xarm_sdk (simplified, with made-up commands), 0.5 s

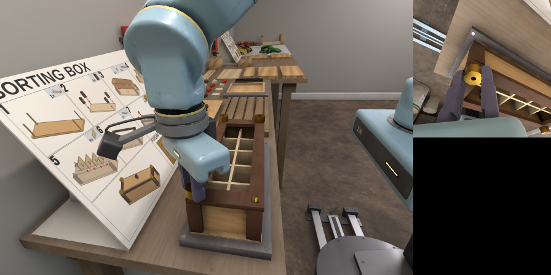R 542 321 86, 0 1 -100, 70 -72 0, 22. Base. Camera 443 574 297, 23 -86 -46, -97 -22 -7
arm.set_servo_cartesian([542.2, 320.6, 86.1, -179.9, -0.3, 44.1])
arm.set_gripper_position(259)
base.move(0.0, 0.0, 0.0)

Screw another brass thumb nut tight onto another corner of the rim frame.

arm.set_servo_cartesian([545.7, 328.8, 82.8, -179.7, -0.2, 80.9])
arm.set_gripper_position(439)
